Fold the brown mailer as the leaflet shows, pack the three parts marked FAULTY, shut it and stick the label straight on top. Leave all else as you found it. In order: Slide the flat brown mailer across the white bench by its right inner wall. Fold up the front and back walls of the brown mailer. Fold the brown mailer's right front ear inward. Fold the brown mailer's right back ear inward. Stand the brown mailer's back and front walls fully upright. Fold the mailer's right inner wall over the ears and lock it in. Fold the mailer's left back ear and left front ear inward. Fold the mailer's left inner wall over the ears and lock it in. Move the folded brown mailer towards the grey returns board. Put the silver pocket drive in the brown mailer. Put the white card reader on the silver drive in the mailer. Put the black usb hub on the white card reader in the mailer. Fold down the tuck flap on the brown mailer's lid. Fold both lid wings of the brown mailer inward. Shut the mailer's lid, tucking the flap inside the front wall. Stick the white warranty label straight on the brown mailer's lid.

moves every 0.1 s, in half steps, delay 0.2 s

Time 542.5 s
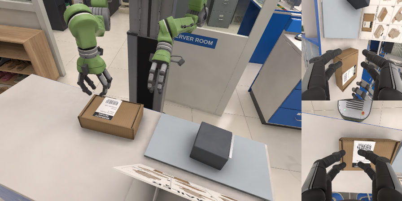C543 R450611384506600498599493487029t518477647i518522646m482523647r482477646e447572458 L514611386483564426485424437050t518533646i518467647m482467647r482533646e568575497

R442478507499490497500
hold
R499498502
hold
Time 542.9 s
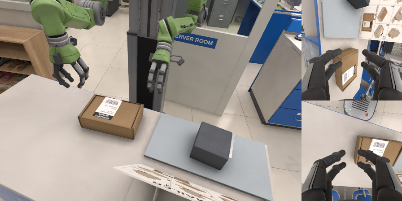C543 R437607385509600498599491494029t518477647i518522646m482523647r482477646e443568459 L514611386483564426485424437050t518533646i518467647m482467647r482533646e568575496

R508502502499502502500
R541516500497506505500
R579530498493512508500
R602536497493514508500
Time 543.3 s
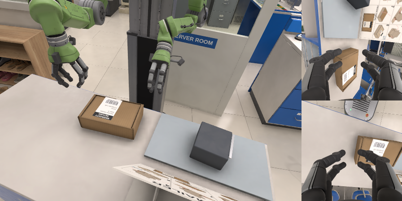C543 R441608385507600497599492492029t518477647i518522646m482523647r482477646e444569459 L514611386483565426485424437050t518533646i518467647m482467647r482533646e568575496

R605536496493514508500
R600538496492514510500
R590542499493514508500
R557546500
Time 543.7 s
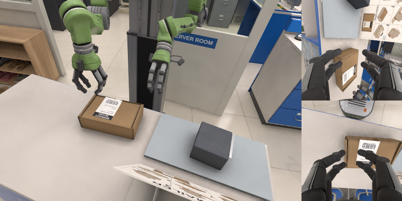C543 R462616383500600492598499482029t518477647i518522646m482523647r482477646e451576461 L514611386483565426485424437050t518533646i518467647m482467647r482533646e568576496

R525548500497504501500
R504540502
R497526501
R496520503
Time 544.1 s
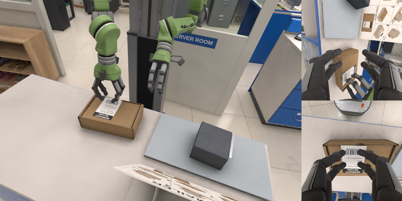C543 R470624383497599490598501478029t518477647i518523646m482523647r482477646e453580462 L514611386483565426485424437050t518533646i518467647m482467647r482533646e568576496

R497518501
R497520501i500501501
R496520498t500499500
R496518495
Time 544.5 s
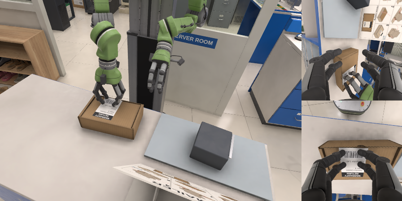C543 R469626383497599490598500478029t518477646i518522646m482523647r482477646e453581462 L514611386483564425485423437050t518533646i518467647m482467647r482533646e568575496

R495518493t501500501i500502502
R494518494t500502500i500499500m500496498r500504499
Rt500506499i500493499m500490497r500510498
Rt499509498i500488497m500485495r500515496
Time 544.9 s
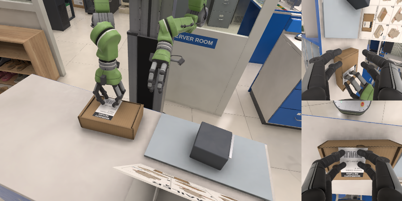C543 R469627382497600490598500478028t519477646i518521645m482522647r482477646e453581461 L514611386483564425485423437050t518533646i518467647m482467647r482533646e568575496

Rm500489496r500511496
Rt499505499i500496499m500498499r500503499
Rt500495503i500512504m500513504r500487504
R502514501501500498500t500493504i500513504
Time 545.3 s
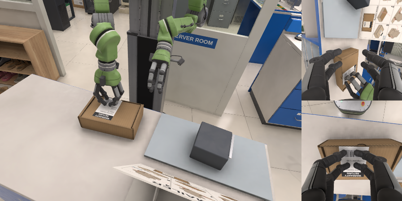C543 R469627382497599490598501478011t519483644i518510643m482509642r482490642e453581461 L514611386483564425485423437050t518533646i518467647m482467647r482533646e568576496

R500512500512500495500t500492504i500512504
R496514498524500493500t499492504i500512503
R495512497530500491500t500492503i500511503r500499500
R492510498530500491500t500491503i500511503
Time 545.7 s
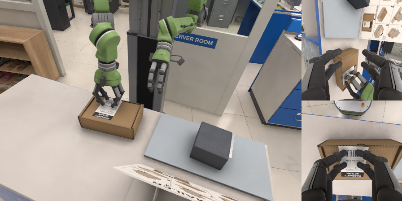C543 R469627381498600496598501478021t519481645i518517645m482522646r482478647e454578456 L514611386483564425485423437050t518533646i518467647m482467647r482533646e568576496

R492510498522500494500t500496501i500503501m500501501
R495512497t500502499i500497499m500501501
R494512494t500504498
R494514494t500504498
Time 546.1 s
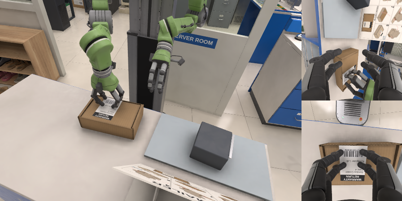C543 R469626381503599513598500478037t518473648i518527648m482523646r482478646e454574448 L514611386483564425485423437050t518533646i518467647m482467647r482533646e568575496

R494514494i500498500m500501502r500499502
Rt500501500i500499500m500502502r500498502
hold
Rr500497502
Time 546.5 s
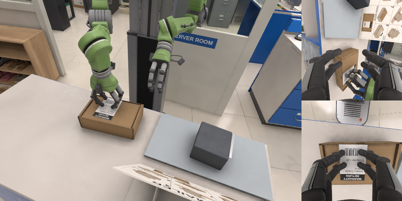C543 R469626380503599512598500478031t518477646i518524647m482522646r482478646e454573447 L514610386483564425485423437050t518533646i518467647m482467647r482533646e568575496

R495512502m500503502
R495498502
R495484497m500504502r500496502
R490482472
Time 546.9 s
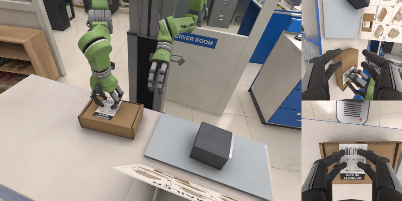C543 R468626380503599513598500478030t518477647i518523647m482523647r482477647e454573447 L514611386483564426485424437050t518533646i518467647m482467647r482533646e568576496

R485486444m500500499r500500499
R483494431m500498499r500501499
R484496434m500498499 L499500502
R490506456
